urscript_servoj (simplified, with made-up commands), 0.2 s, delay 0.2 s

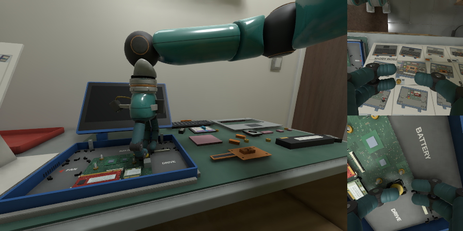R joints 110 44 -81 102 91 -82 102, 463 -26 20, 0 1 -100, 94 -34 -1, 16, tips 0 -17 129, 12 17 131, -12 16 131. L joints 108 104 -52 119 118 -107 -42, 370 342 248, 0 1 -100, 1 100 1, 24, tips 0 22 129, 12 -20 131, -12 -20 130. Torso joints 400. Base. Camera 187 -24 164, 95 -25 -18, -25 -97 0
right: servoj([1.9198, 0.7622, -1.4108, 1.7796, 1.5884, -1.4346, 1.7790])
right: rq_move(223)
right: set_thumb([0.000, -0.017, 0.129])
right: set_index([0.012, 0.017, 0.131])
right: set_middle([-0.012, 0.016, 0.131])
left: servoj([1.8886, 1.8080, -0.9095, 2.0749, 2.0671, -1.8758, -0.7348])
left: rq_move(205)
left: set_thumb([0.000, 0.022, 0.129])
left: set_index([0.012, -0.020, 0.131])
left: set_middle([-0.012, -0.020, 0.130])
set_torso([0.400])
set_base([0.000, 0.000, 0.0000])

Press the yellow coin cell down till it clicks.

right: servoj([1.9474, 0.7705, -1.3888, 1.7817, 1.6162, -1.4684, 1.7802])
right: rq_move(217)
right: set_thumb([0.000, -0.019, 0.132])
right: set_index([0.012, 0.016, 0.131])
left: servoj([1.8898, 1.8078, -0.9089, 2.0738, 2.0674, -1.8770, -0.7349])
left: rq_move(206)
left: set_middle([-0.012, -0.020, 0.131])
set_base([0.000, 0.000, -0.0001])
